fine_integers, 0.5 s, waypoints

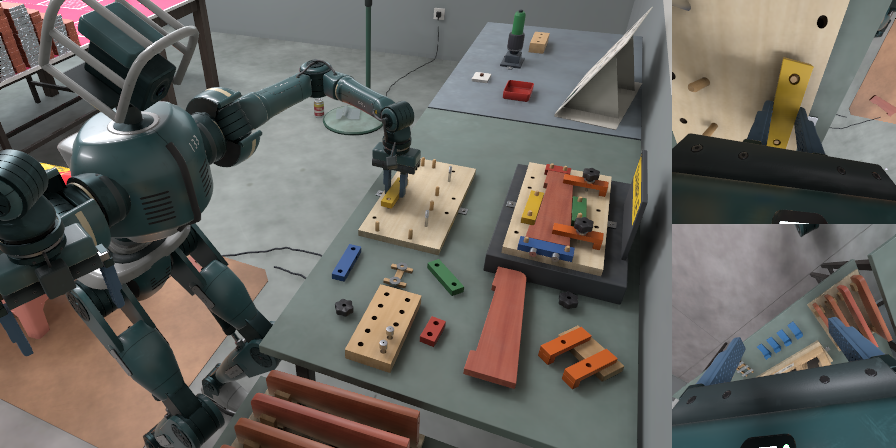R 350 -377 1087, 1 0 -100, 26 97 1, 110. L 374 461 823, 0 1 -100, -99 -14 0, 29. Base. Camera 926 -588 1605, -46 65 -60, 83 56 -3
34997,-37740,108656,4076,31053,78,11000,37368,46056,82319,-23661,20580,144,2892,0,0,0

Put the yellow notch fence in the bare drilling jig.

34985,-37744,108656,4076,31053,79,11000,37346,46078,81304,-23655,20575,123,129,-15,4,1
